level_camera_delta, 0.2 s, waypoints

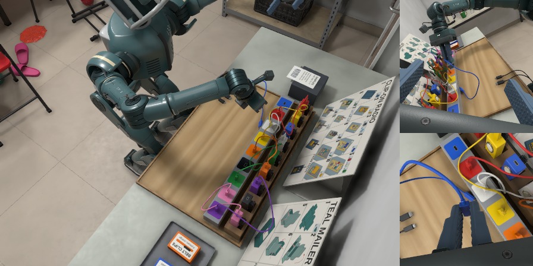R 199 907 714, 43 85 29, 58 -1 -82, 12. L 301 777 1054, -58 19 -79, -56 61 56, 110. Base. Camera 1081, 0 84 55, 100 0 0

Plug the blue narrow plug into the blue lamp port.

R522488493506529488488 L500500500500500500500 B500500500
